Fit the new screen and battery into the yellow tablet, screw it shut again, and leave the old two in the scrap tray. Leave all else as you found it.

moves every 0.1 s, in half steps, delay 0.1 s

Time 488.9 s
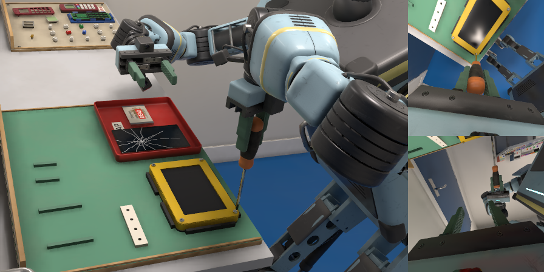C531 R492623501535499406594499535056e518647610 L537630461499600499565502576029e557576386

L500500500500380500500
L500498500500380500500
L500498500500378500500e514466508
L498500499500380500500
L500500500498380499500e516460513
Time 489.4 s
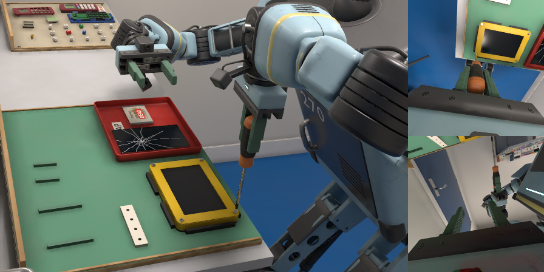C531 R492623501535499406594499535056e518647610 L537630461500600499459501591029e560567388

L500500500499382497500
L499498502500416500500
L500498500500464500500
L501500498500492500500
L500500500
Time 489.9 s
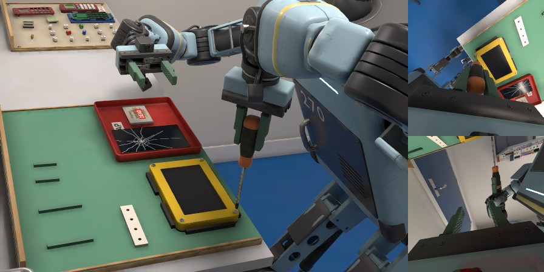C531 R492623501535499406594499535056e518647610 L537630461501600499409501541029e563560390

hold
L499506502
L499514502500502500500
L500512500500536500500
L500504500500584500500e489520494
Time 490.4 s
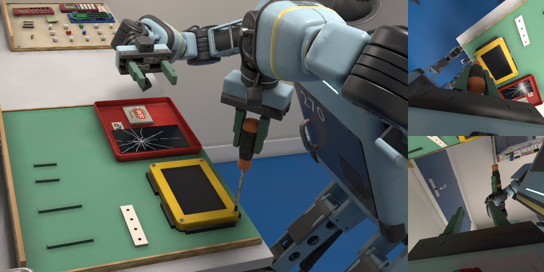C531 R492623501535499406594499535056e518647610 L537632461501600499411501545029e563561390

L500502500502612501500
L500502500502618501500
L500502500500620500500e485536490
L500502500500622500500
L500502500500620500500e490532490
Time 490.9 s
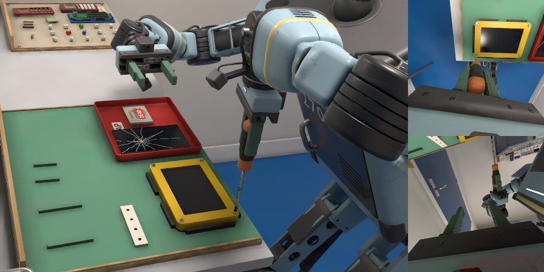C531 R492623501535499406594499535056e518647610 L537632461499600499483501599029e559569388

L501502498500620500500
L500502500501618498500e490530492
L500502500501620498500
L500502500500620500500
L500502500502620501500e491534495
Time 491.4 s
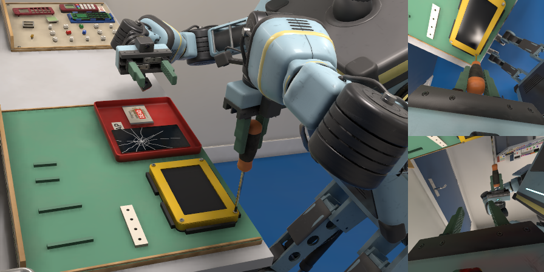C531 R492623501535499406594499535056e518647610 L537632461499600500587501549029e556577386

L500504500502620501500
L500504500500620500500e493526496
L500504500500620500500
L500504500500622500500
L500504500501620498500e490530501
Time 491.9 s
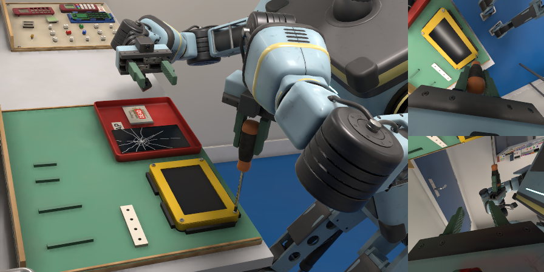C531 R492623501535499406594499535056e518647610 L537632461499600501582501442029e554586385

L500504500501620498500
L500504500502620501500
L502504501502620501500e493524505
L501504503501620498500
L499504502501620498500
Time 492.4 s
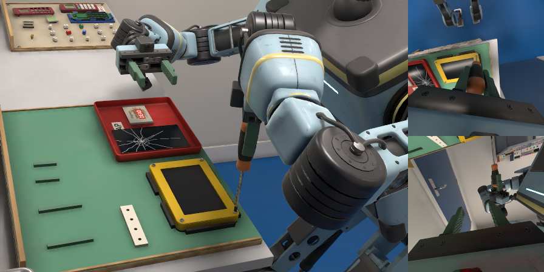C531 R492622501535499406594499535056e518647610 L537632461500600501484501401029e551593386

L499498502501586498500e494514503
L502490501e503482499
L502486501502472501500e513458493
L500492500500418500500e515456490
L500498500500388500500e514468492
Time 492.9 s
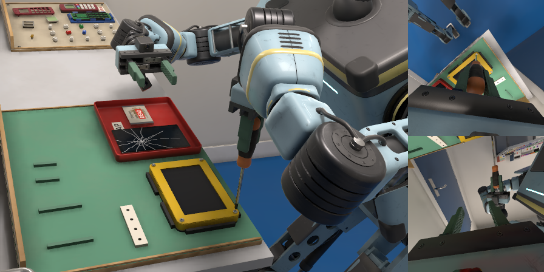C531 R492623501535499406594499535056e518647610 L537631462501600501455501411029e551592387

L498498499500380500500
L499500497498380499500e512472495
L501500498498380499500
L500498500498380499500e513466498
L500498500500380500500
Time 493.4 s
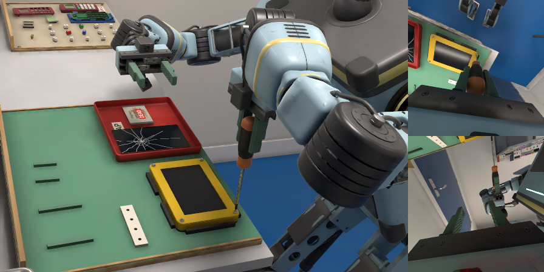C531 R492623501535499406594499535056e518647610 L537631461500600501551501414029e554584385

L500498500500384500500
L500500500500390500500
L500500500498392499500
L500500500498388499500
L500498500500382500500
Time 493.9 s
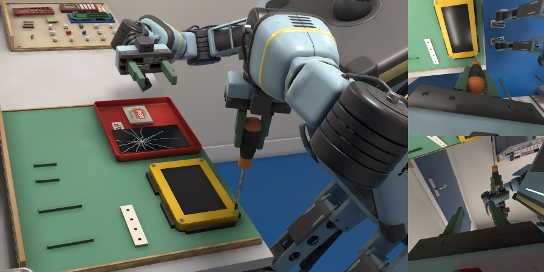C531 R492623501535499406594499535056e518647610 L537631461499600500600501503029e557577386

L501498498500380500500e513468505
L500500500500380500500
L500500500500380500500e514464508
L500498500498380499500
L500498500499380497500e516460513
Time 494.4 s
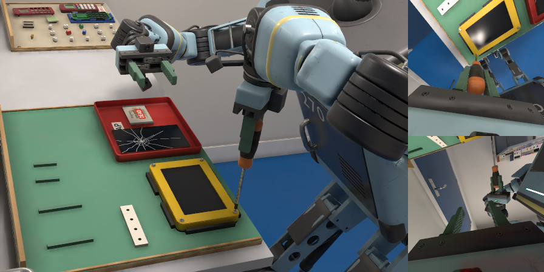C531 R492623501535499406594499535056e518647610 L537631461499600499532501595029e560568387

L500500500500380500500
L500500500500382500500
L500498500500380500500e516462516
L498498499498380499500
L500498500500404500500
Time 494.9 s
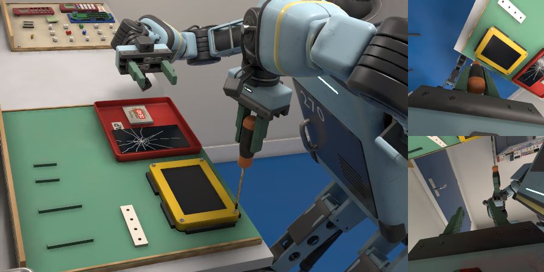C531 R492623501535499406594499535056e518647610 L537630461500600499428501569029e564558391

L500500500500450500500
L500500500500486500500
hold
hold
L500508500
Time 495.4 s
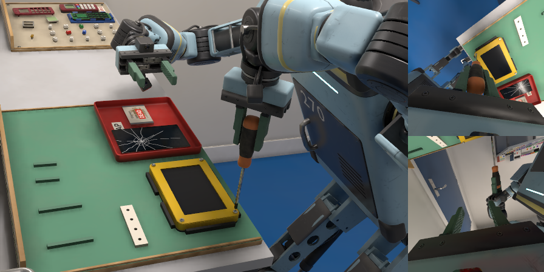C531 R492623501535499406594499535056e518647610 L537631461501600499409501542029e566555393

L503514499500508500500e488522493
L503512499500546500500e472558476
L500504500500586500500e470564475
L498502499500606500500
L500502500500610500500
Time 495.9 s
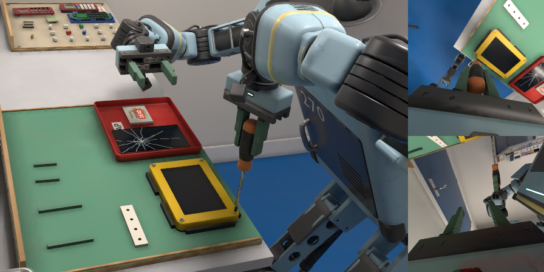C531 R492623501535499406594499535056e518647610 L537632461500600499435501576029e561564389

L501502498500610500500
L501502498500610500500e490528492
L501502498501610498500
L500502500500610500500
L500502500500610500500e491526495
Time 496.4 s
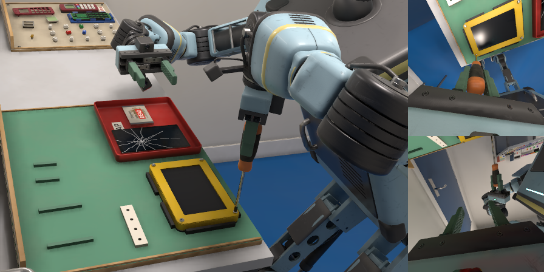C531 R492623501535499406594499535056e518647610 L537632461499600499522501598029e558573387

L500502500500610500500
L500502500500610500500
L500502500500610500500e491530495
L500502500500608500500e497512496
L500502500500606500500
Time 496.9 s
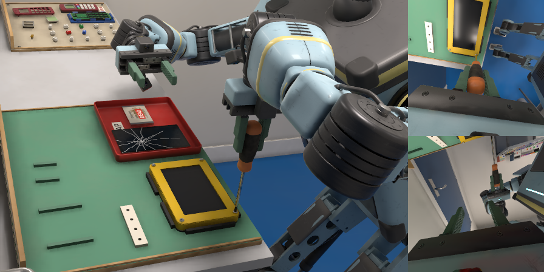C531 R492623501535499406594499535056e518647610 L537632461499600500598501522029e555581385

L500504500500608500500e494520499
L500504500500610500500
L500504500500610500500
L500504500500604500500e492522502
L500504500501570498500
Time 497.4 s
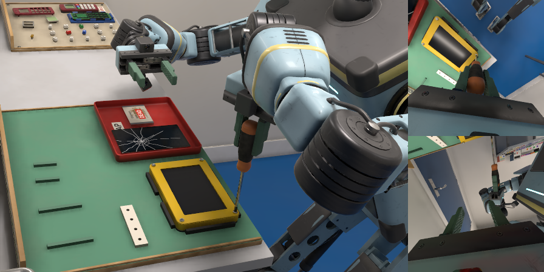C531 R492623501535499406594499535056e518647610 L537632461499600501571501430029e554586385

hold
L502504501500506500500
hold
L500504500500504500500
L500504500501522498500
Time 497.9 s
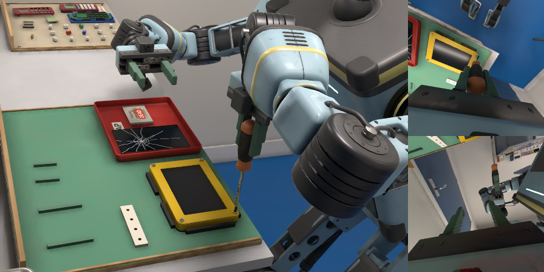C531 R492623501535499406594499535056e518647610 L537632461499600501555501416029e553588385

L498504499501540498500
L498504499500534500500
hold
hold
L500504500500550500500
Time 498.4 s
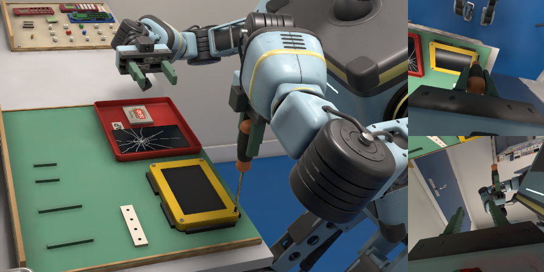C531 R492623501535499406594499535056e518647610 L537632461500600501536501407029e553590385

L500504500500590500500e493516505
L500504500500568500500
L500504500500528500500
hold
hold
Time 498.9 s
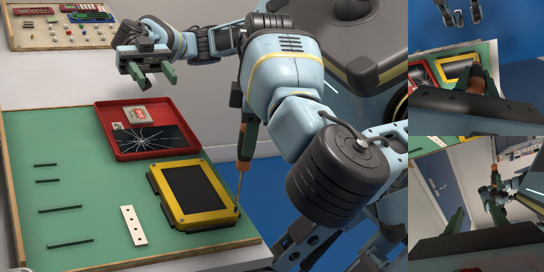C531 R492623501535499406594499535056e518647610 L537632461501600501495501400029e552592386

L500502500500494500500
L499500502500488500500
L499498502500488500500
L500494500
L500490500
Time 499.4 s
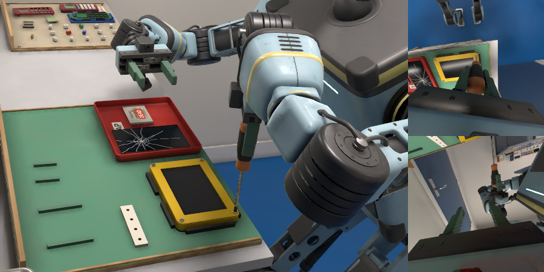C531 R492623501535499406594499535056e518647610 L537632461501600501501501400029e552592386

L500490500
L500494500
hold
hold
L489496496500468500500
